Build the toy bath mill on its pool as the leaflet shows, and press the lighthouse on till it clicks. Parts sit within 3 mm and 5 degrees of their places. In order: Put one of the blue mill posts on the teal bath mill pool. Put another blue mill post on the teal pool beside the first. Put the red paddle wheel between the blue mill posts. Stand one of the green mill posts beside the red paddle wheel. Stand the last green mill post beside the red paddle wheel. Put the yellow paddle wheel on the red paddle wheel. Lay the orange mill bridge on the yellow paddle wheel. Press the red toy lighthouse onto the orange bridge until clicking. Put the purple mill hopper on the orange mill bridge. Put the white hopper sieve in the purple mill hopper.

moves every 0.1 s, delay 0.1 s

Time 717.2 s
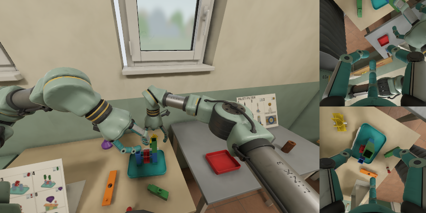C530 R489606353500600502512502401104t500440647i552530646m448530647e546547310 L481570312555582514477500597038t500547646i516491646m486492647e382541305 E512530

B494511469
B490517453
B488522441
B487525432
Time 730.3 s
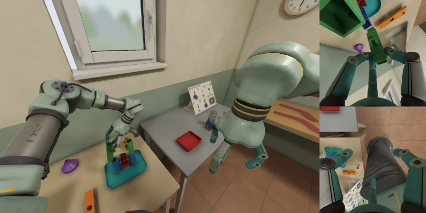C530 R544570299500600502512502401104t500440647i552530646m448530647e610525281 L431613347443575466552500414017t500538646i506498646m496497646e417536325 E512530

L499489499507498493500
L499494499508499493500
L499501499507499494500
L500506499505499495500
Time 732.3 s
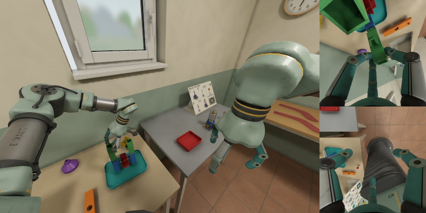C530 R544570299500600502512502401104t500440647i552530646m448530647e610525281 L431617347453585475555505416017t500538646i506498646m496497646e407539322 E512530

L501509499
L500508499
L500506499
L500504499
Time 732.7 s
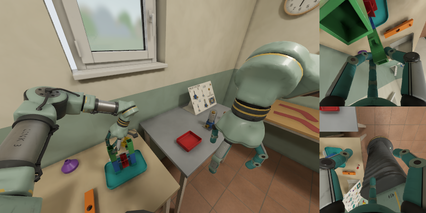C530 R544570299500600502512502401104t500440647i552530646m448530647e610525281 L431620348453585475554505416017t500538646i506498646m496497646e407540323 E512530

hold
hold
L500500499500501500500
hold
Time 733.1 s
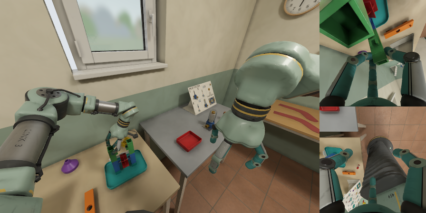C530 R544570299500600502512502401104t500440647i552530646m448530647e610525281 L431621348453585475554505416017t500538646i506498646m495497646e407541323 E512530

hold
L500500498500500500500t500500499i494503495m509505493
Lt500516500i505496500m495497500
Lt500517500
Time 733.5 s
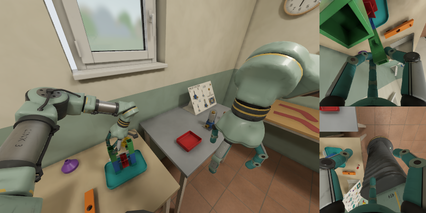C530 R544570299500600502512502401104t500440647i552530646m448530647e610525281 L431621348453585475554505416018t500540646i506498645m495497646e407541323 E512530

Lt500519500i505496500m495496500
Lt500505500i506495501m495497500
Lt500495500i507496501m494497500
L500498499i507496501m493496500
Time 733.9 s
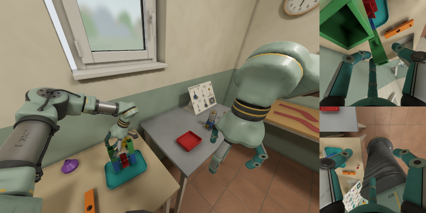C530 R544570299500600502512502401104t500440647i552530646m448530647e610525281 L431621347453585475554505416039t500557646i512493646m490494646e407541323 E512530

Lt500494500m493496501
hold
hold
L501495499
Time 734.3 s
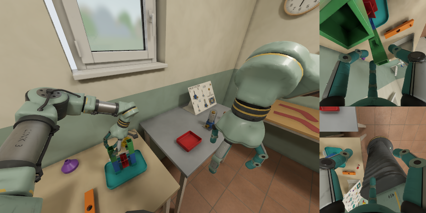C530 R544570299500600502512502401104t500440647i552530646m448530647e610525281 L431621348453585475554505416044t500549646i518490646m483490646e407541323 E512530

L501489499
L503480500
L504474501
L504469503501498500500
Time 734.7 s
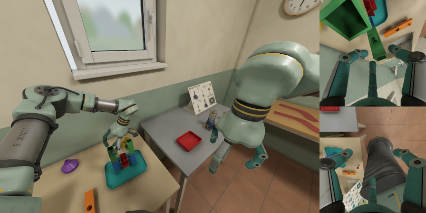C530 R544570299500600502512502401104t500440647i552530646m448530647e610525281 L432616348453585475554505416044t500549646i518490646m482490647e408537322 E512530

L504468505503495500500
L502471511507489500500
L500479518511483499500
L498491524516475499500e496509501
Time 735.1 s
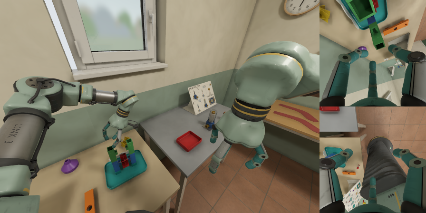C530 R543570299500600502512502401104t500440647i552530646m448530647e610525281 L433606351456586476561509421044t500549646i518490646m482490647e408532321 E512530

L496501528519470499500
L495512528520466498500
L494518527520464497500
L495523524519462496500
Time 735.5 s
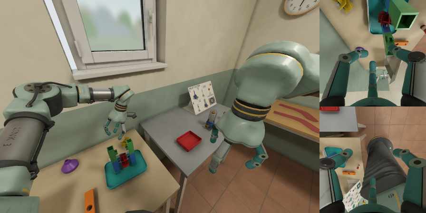C530 R544570299500600502512502401104t500440647i552530646m448530647e610525281 L432608362466592481586522454044t500549646i518490646m482490647e406536321 E512530

L495525523518462496500
L496526523517462495500
L496526524516461494500
L496526524515461493500
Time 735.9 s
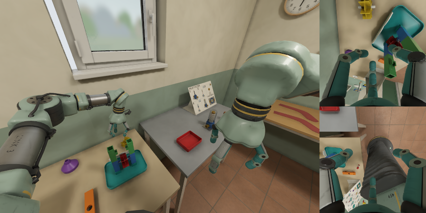C530 R544570299500600502512502401104t500440647i552530646m448530647e610525281 L430619373480598490597521512044t500549646i518490646m482490647e401549321 E512530

L496526523513460493500
L496526523512460492500
L496526523510460491500
L496527522509463491500
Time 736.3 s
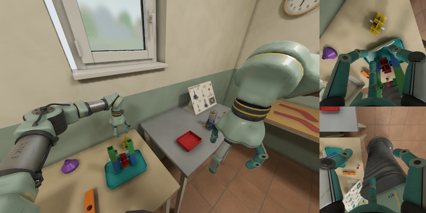C530 R544570299500600502512502401104t500440647i552530646m448530647e610525281 L429628381492600497583509555044t500549646i518490646m482490647e400557321 E512530

L497527520508466491500
L499526515506473493500
L499524511504480495500
L500519506503489497500
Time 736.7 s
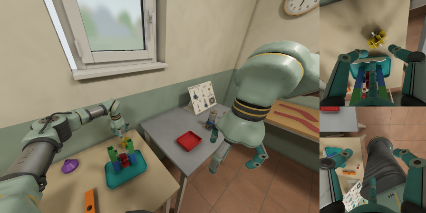C530 R544570299500600502512502401104t500440647i552530646m448530647e610525281 L428640389502600504552495585044t500549646i518490646m482490647e401569321 E512530

L501513502
L501506499
hold
L501499499500500500500
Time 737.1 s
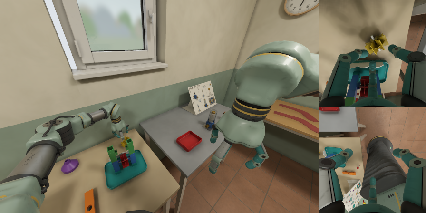C530 R544570299500600502512502401104t500440647i552530646m448530647e610525281 L428644390504600506549493587044t500549646i518490646m482490647e401571321 E512530

hold
hold
hold
L501500498
L501503498
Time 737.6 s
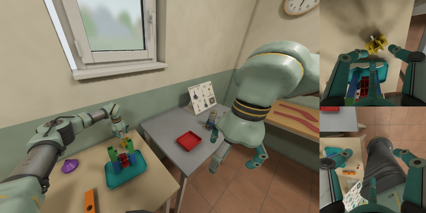C530 R544570299500600502512502401104t500440647i552530646m448530647e610525281 L428644390504600506549493587044t500549646i518490646m482490647e401571321 E512530

L501507498
L500511499
L501514499
L501515500
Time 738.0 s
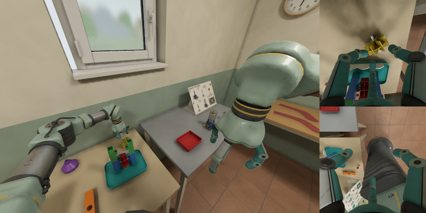C530 R544570299500600502512502401104t500440647i552530646m448530647e610525281 L428647390504600506549493587044t500549646i518490646m482490647e402574321 E512530

L502513499
L501510499
L500507499
L500504499
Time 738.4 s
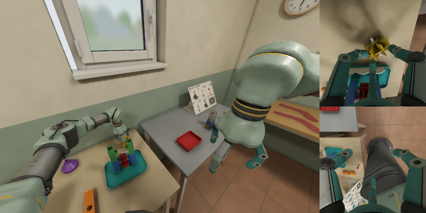C530 R544570299500600502512502401104t500440647i552530646m448530647e610525281 L428652390504600506549493587044t500549646i518490646m482490647e404576321 E512530

hold
hold
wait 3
Lt500495500i496502500m504502500
hold
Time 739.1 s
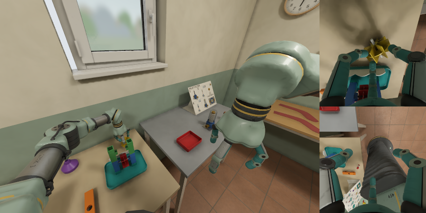C530 R544570299500600502512502401104t500440647i552530646m448530647e610525281 L428654391504600506549493587044t500549646i518490646m482490647e404577321 E512530

Lt500495500m504503500
Lt500495500i496502500m504503500
Lt500495500i496502500m504503500
Li496502500m505502500
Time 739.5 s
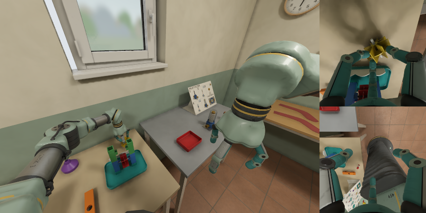C530 R544570299500600502512502401104t500440647i552530646m448530647e610525281 L428654391504600506549493587033t500543646i514492646m487493647e404577321 E512530

Lt500496500i496502500m505502500
Lt500496500i496503500m505502500
L501495498t500496500i496503500m505503499
L501490498t500501500i496503500m505504499
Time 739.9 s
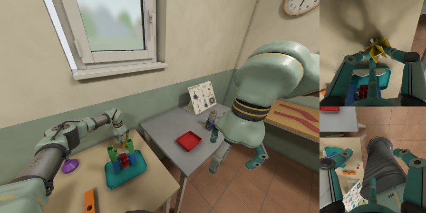C530 R544570299500600502512502401104t500440647i552530646m448530647e610525281 L428653390504600506549493587024t500539647i509494647m492494647e404577321 E512530

L501482498i495503499m505504499
L501475496500499500500t500499500i498501499m502502499
L503466492500496500500t500492499i493504496m507504496
L505461486500491500500t500486497i488507492m512507491
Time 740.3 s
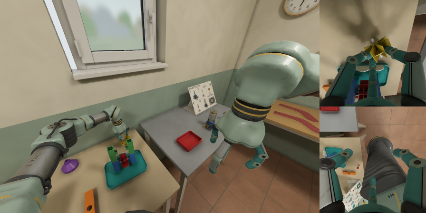C530 R544570299500600502512502401104t500440647i552530646m448530647e610525281 L429646389503600506547493588022t500540647i508496647m493496647e401572321 E512530

L508455479500486500500t500484496i484509489m516510488
L510453472500481500500
L512451467499477500500t500485496i484510489
L513451465499475500500
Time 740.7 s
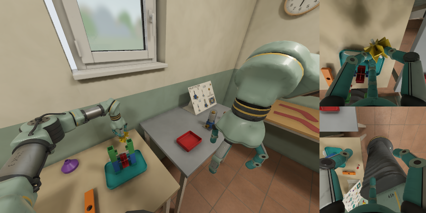C530 R544570299500600502512502401104t500440647i552530646m448530647e610525281 L432629381502600507527493596019t500538646i507496646m495496646e393564317 E512530

L514451464499474500500
L514451464499474500500
L514451463499474500500
L514452463499473500500
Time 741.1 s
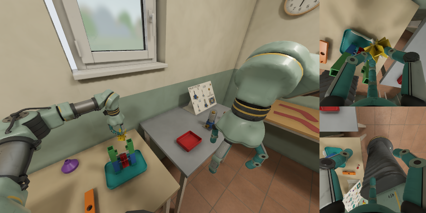C530 R544570299500600502512502401104t500440647i552530646m448530647e610525281 L437612368500600506494494600019t500538646i507496646m495496646e388556313 E512530

L515457461500474500500
L515464459500474500500
L515476459500477500500
L514488463500480500500i485510490m514511490
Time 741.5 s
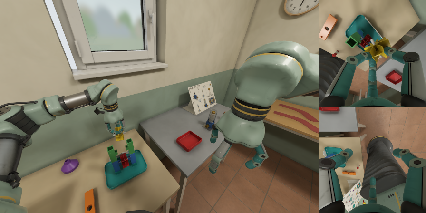C530 R544570299500600502512502401104t500440647i552530646m448530647e610525281 L441599356498600507466493594019t500538646i507496646m495496646e386551311 E512530

L511502471499486500500
L508511480499491500500
L504515489499495500500
L502515495
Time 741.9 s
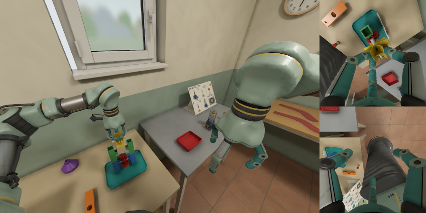C530 R544570299500600502512502401104t500440647i552530646m448530647e610525281 L445601346496600506450493586019t500538646i506496646m495496646e385553311 E512530

L501512498
L500508499
L500503499
Li486510490
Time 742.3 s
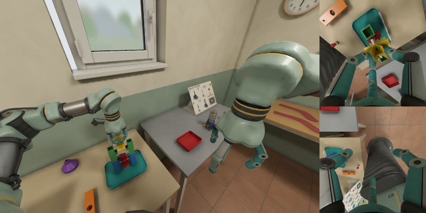C530 R544570299500600502512502401104t500440647i552530646m448530647e610525281 L445605346497600505449494586019t500538646i506496646m495496646e385555310 E512530

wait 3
L501499499
L501499499500500501500
L501499499500499501500
L501499499500499502500i487511491m514511490
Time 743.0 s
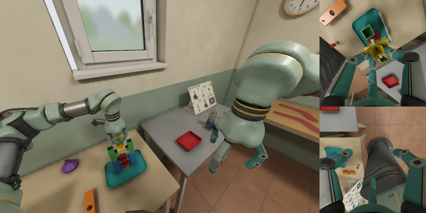C530 R544570299500600502512502401104t500440647i552530646m448530647e610525281 L445606346496600505449494586019t500538646i507496646m495496646e385555310 E512530

L501501499499498502500
L501502499
L501503499499498501500
L501505499
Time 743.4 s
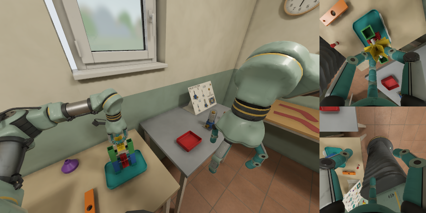C530 R544570299500600502512502401104t500440647i552530646m448530647e610525281 L445606346494600504448493585019t500538646i507497647m495496646e386555311 E512530

L501508499
L501512498
L501515498
L500518499
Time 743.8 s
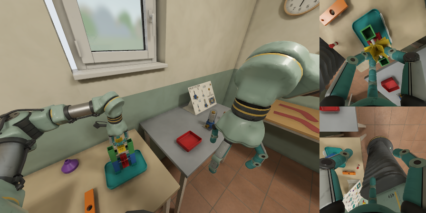C530 R544570299500600502512502401104t500440647i552530646m448530647e610525281 L445610346494600504447494585019t500538646i507497647m495496646e386557312 E512530

L500517499
L500516499
L501512498m513512490
L501509498
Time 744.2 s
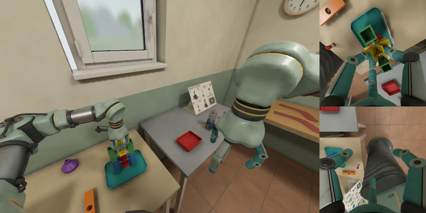C530 R544570299500600502512502401104t500440647i552530646m448530647e610525281 L445617346494600504447494585019t500538646i507497647m495496646e386561312 E512530

L501506499
L500503499
L500501499
hold
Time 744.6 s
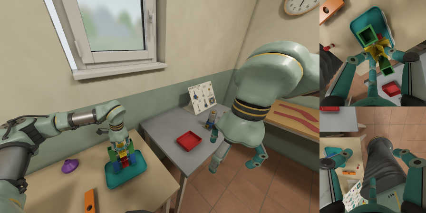C530 R544570299500600502512502401104t500440647i552530646m448530647e610525281 L445619346494600504447493585019t500538646i507497646m494497646e386562312 E512530

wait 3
Lt500513501i504498500m496498500
Lt500514501
Lt500514501
Lt500512500i503497500m497497500
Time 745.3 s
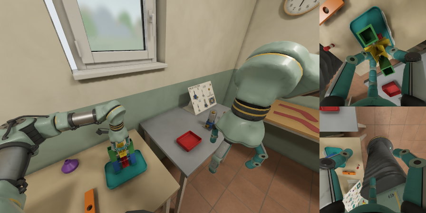C530 R544570299500600502512502401104t500440647i552530646m448530647e610525281 L445620346494600504447493585029t500549647i509496646m492496646e386563312 E512530

Lt500505499i503497500m497497500
Lt500501499i503497500m497498500
Li504497500m496498500
Li505497501m495498501
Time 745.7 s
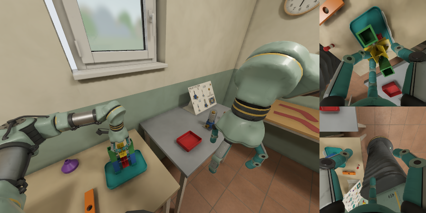C530 R544570299500600502512502401104t500440647i552530646m448530647e610525281 L445620346494600504447493585039t500555647i512493646m489493646e386563311 E512530

Lm495497501
hold
Lm498499500
hold
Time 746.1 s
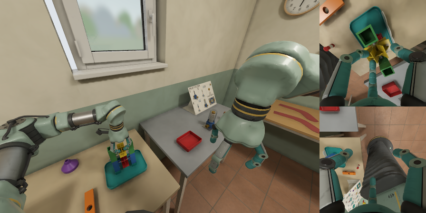C530 R544570299500600502512502401104t500440647i552530646m448530647e610525281 L445620346494600504447493585046t500555647i516490647m484491647e386563311 E512530

hold
L501495499
L501490499
L501483499
L500478498
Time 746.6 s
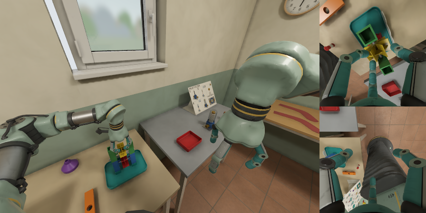C530 R544570299500600502512502401104t500440647i552530646m448530647e610525281 L445618346494600504447493585046t500555647i517490647m484491647e386562312 E512530

L500475498
L500475498
L501479499
L501485499
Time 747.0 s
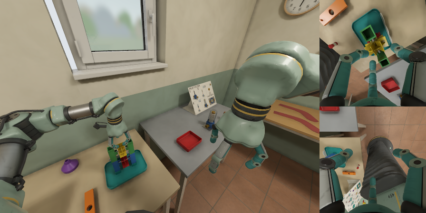C530 R544570299500600502512502401104t500440647i552530646m448530647e610525281 L445609346494600504447493585046t500555647i517490647m484491647e386558312 E512530

L501491499
hold
hold
hold
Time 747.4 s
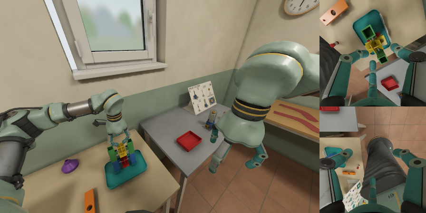C530 R544570299500600502512502401104t500440647i552530646m448530647e610525281 L445607346494600504447493585046t500555647i517490647m484491647e386555312 E512530

hold
B497502498
B489509494
B478520487
B468529481
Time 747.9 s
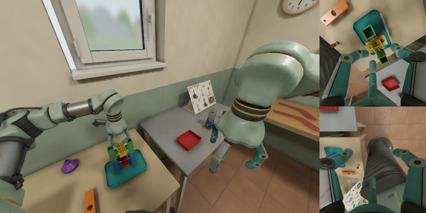C530 R543570299499600501512501401104t500440647i552530646m448530647e609525281 L444607345493600503447493585046t500555647i517490647m484491647e385555310 E512530

B460536477
B456540475
L498499499500500500500 B455540475
B459536476
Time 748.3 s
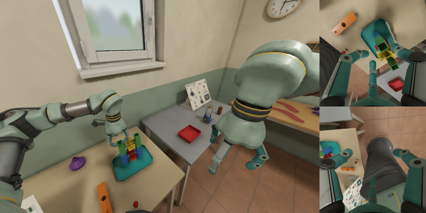C530 R543569299500600502512502401104t500440647i552530646m448530647e612525285 L445606345494600504447493584046t500555647i517490647m484491647e388555313 E512530

B467530480
B477522486
B487511493
hold
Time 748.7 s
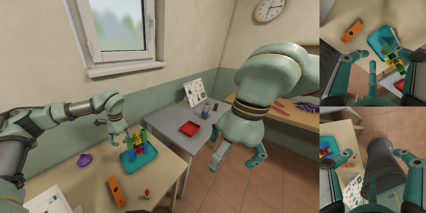C530 R545570300500600502512502401104t500440647i552530646m448530647e612526282 L446607347494600504447493585046t500555647i517490647m484491647e389555314 E512530

hold
hold
hold
hold
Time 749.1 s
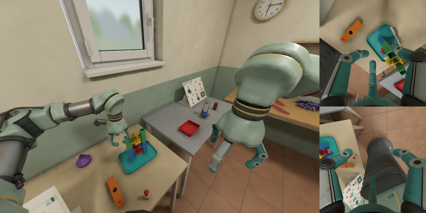C530 R543570299499600502512502401104t500440647i552530646m448530647e609525280 L445607346493600503447493585046t500555647i517490647m484491647e385555311 E512530

hold
hold
hold
hold
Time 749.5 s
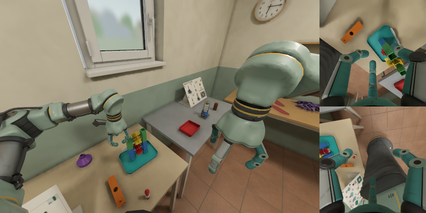C530 R544570299500600502512502401104t500440647i552530646m448530647e611525281 L445607346494600504447493584046t500555647i517490647m484491647e387555312 E512530

hold
hold
E503500
E521500
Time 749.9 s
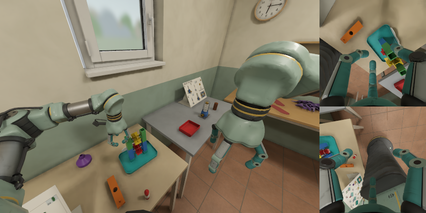C530 R544570299500600502512502401104t500440647i552530646m448530647e610525281 L445607346493600504447493585046t500555647i517490647m484491647e386555312 E512530

E551500
E581500
E597500
E592500
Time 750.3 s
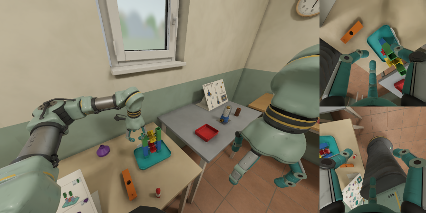C530 R561570284500600502485502401104t500440647i552530646m448530647e620525249 L479607355495600505472493596046t500555647i517490647m484491647e413555338 E527530

E567500
hold
hold
hold
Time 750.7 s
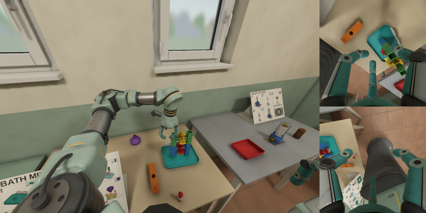C530 R572570268501600502463502407104t500440647i552530646m448530647e622525220 L508607356496600506494493600046t500555647i517490647m484491647e441555355 E540530

hold
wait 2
L499498497500505500500
L497498495500511501500
L495499492499520501500
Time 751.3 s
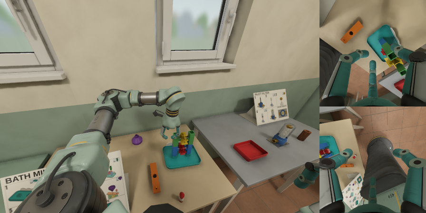C530 R573570268501600502462502407104t500440647i552530646m448530647e622525219 L509607356496600506496493600046t500555647i517490647m484491647e441555355 E541530

L493499489498528502500
L492500487498536502500
L492502487498541502500
L493505488498543502500
